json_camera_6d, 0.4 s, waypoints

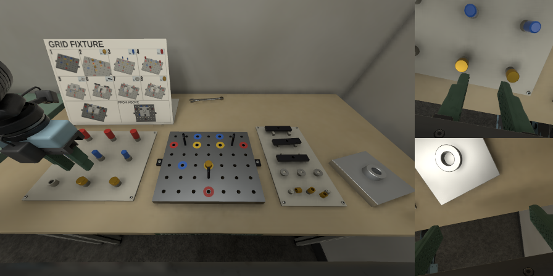R 522 86 257, -1 67 74, 100 0 1, 110. L -310 63 329, 1 67 74, 100 0 -1, 38. Base. Head 0 48. Camera 384, 0 -67 -74
{"right": {"position": [0.522, 0.086, 0.257], "rotation": [-0.004, -0.740, 0.672, 1.000, 0.002, 0.008], "gripper": 0.110}, "left": {"position": [-0.310, 0.063, 0.329], "rotation": [0.004, -0.743, 0.669, 1.000, -0.002, -0.008], "gripper": 0.038}, "base": [0.000, 0.000, 0.000], "head": [-0.002, 0.838]}

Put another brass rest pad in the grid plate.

{"right": {"position": [0.522, 0.086, 0.257], "rotation": [-0.004, -0.740, 0.673, 1.000, 0.001, 0.007], "gripper": 0.110}, "left": {"position": [-0.347, 0.086, 0.347], "rotation": [0.003, -0.743, 0.670, 1.000, 0.001, -0.003], "gripper": 0.038}, "base": [0.000, 0.000, 0.000], "head": [-0.005, 0.837]}
